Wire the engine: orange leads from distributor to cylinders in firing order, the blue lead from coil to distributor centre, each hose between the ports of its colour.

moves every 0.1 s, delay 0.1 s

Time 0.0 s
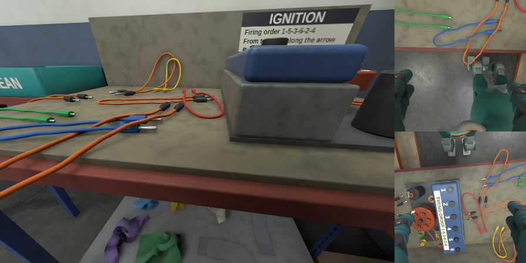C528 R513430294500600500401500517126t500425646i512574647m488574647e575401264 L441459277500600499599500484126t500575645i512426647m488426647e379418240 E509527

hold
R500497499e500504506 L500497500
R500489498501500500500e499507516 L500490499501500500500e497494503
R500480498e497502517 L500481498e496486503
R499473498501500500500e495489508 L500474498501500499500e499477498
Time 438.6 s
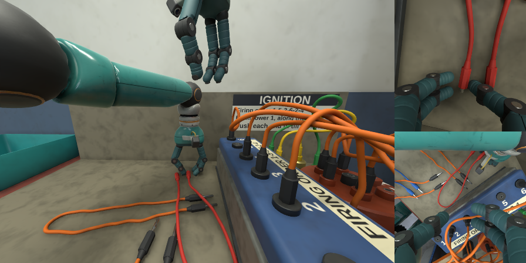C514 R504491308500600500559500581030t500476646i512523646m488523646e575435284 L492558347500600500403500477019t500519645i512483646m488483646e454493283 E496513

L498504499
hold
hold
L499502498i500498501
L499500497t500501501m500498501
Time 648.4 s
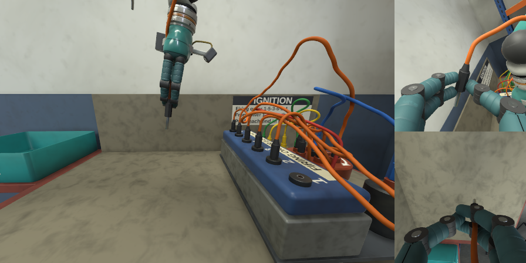C514 R484506330478597508504509401000t500498642i512502644m488500643e561441288 L458439344584500554545556431009t500515646i512490646m488489646e381479256 E496513

R490539493499503504500
R492537494500503504500
R493536495500502504500
R494536495499502504500
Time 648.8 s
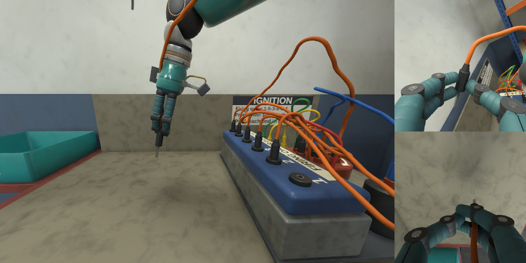C514 R479522327473596508499508400000t500498642i512502644m488500644e561448290 L458439344584500554545556431009t500515646i512490646m488489646e381479256 E496513

R495535495499502503500e497514504
R495527496500502503500
R496519497
R499510498
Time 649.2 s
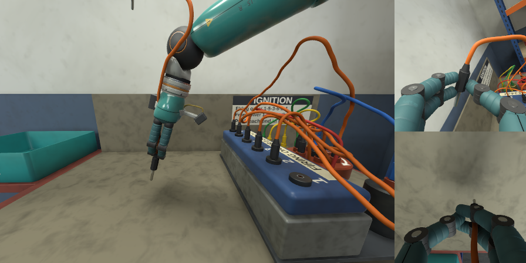C514 R477535325469595508496508400000t500498642i512502644m488500644e560454292 L458439344584500554545556431009t500515646i512490646m488489646e381479256 E496513

hold
hold
hold
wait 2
Rt500506495i500498498m500498498
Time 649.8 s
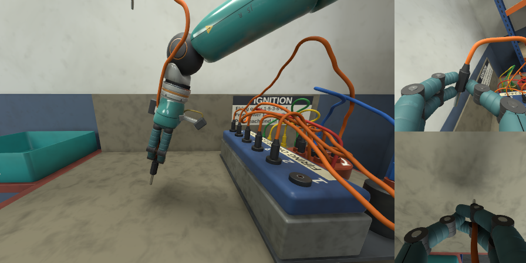C514 R477537325469595509496508400000t500498642i512502644m488500644e560455292 L458439344584500554545557431009t500515646i512490646m488489646e381479256 E496513

Rt500485502i500516502m500518503
Rt500470503i500527503m500526503
Rt500470503i500530502m500530503
Ri500527501m500529501
Ri500520499m500523499
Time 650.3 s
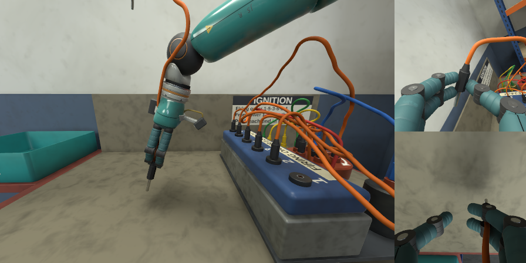C514 R477537325469595509496508400030t500475645i512523646m488521646e560455292 L458439344584500554545557431009t500515646i512490646m488489646e381479256 E496513

Ri500514499m500517498
hold
Ri500502500m500505499
Ri500498500m500501500
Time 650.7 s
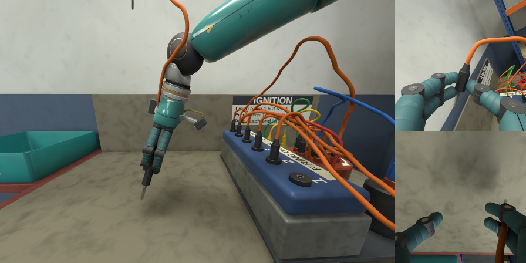C514 R477537325469595509496508400059t500466645i512543645m488542645e560455292 L458439344584500554545557431009t500515646i512490646m488489646e381479256 E496513

Ri500495501m500498501
Ri500493501m500496501
Ri500492501m500495501
Ri500492501m500495501
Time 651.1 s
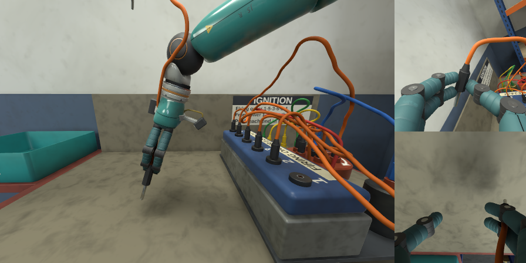C514 R477537325469595509496508400057t500466645i512541646m488541646e560455292 L458439344584500554545557431009t500515646i512490646m488489646e381479256 E496513

Ri500493501m500495501
Ri500494501m500496501
Ri500495500
Rm500499500
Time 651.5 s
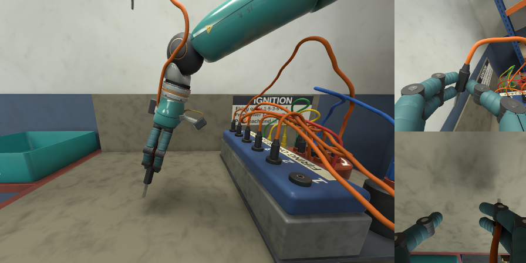C514 R477537325469595509496508400050t500466645i512534647m488534647e560455292 L458439344584500554545557431009t500515646i512490646m488489646e381479256 E496513

hold
hold
hold
R501500500
R506501499
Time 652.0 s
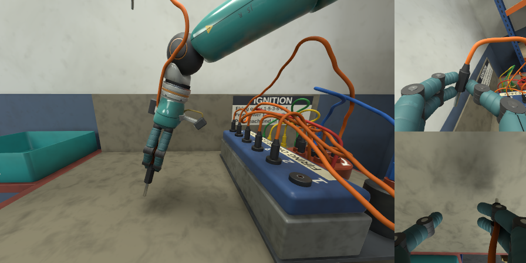C514 R477537325469595509496508400049t500466645i512532647m488532647e560455292 L458439344584500554545557431009t500515646i512490646m488489646e381479256 E496513

R511501498i500499499
R514502498i500500499m500502500
R515502498499500500500
R516502498
